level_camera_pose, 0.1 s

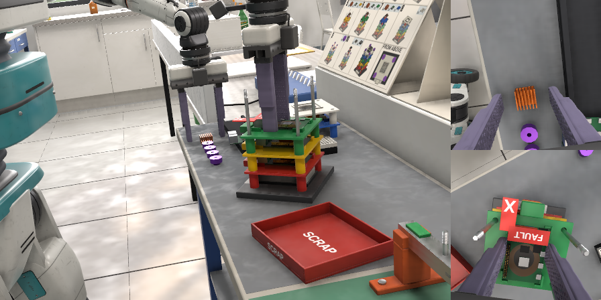R 62 255 942, 0 100 0, 41 0 91, 55. L -85 357 1258, 0 100 0, 98 0 18, 66. Base. Camera 379, -3 30 95, 99 11 0
R516564485500600500541500591055 L479589564500600500598500518066 B500500500

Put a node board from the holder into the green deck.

R516561485500600500541500591045 L479585564500600500598500521066
